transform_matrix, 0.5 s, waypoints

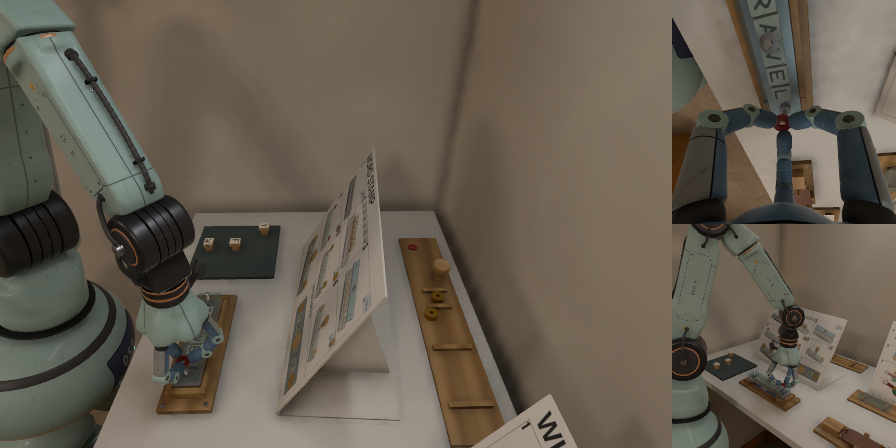R 210 -185 68, -5 2 -100, 67 -75 -4, 15, tips 0 -17 133, 12 7 133, -13 8 132. Base. Camera 370 -625 618, 14 81 -58, 99 -17 1
matrix: 0.745 0.665 -0.048 0.210 0.667 -0.745 0.015 -0.185 -0.026 -0.044 -0.999 0.068; gripper: 0.015; thumb: 0.000 -0.017 0.133; index: 0.012 0.007 0.133; middle: -0.013 0.008 0.132
base: 0.000 0.000 0.000

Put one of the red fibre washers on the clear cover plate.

matrix: 0.751 0.658 -0.048 0.211 0.660 -0.751 0.014 -0.188 -0.026 -0.042 -0.999 0.058; gripper: 0.001; thumb: 0.000 -0.015 0.131; index: 0.007 0.004 0.130; middle: -0.009 0.007 0.130
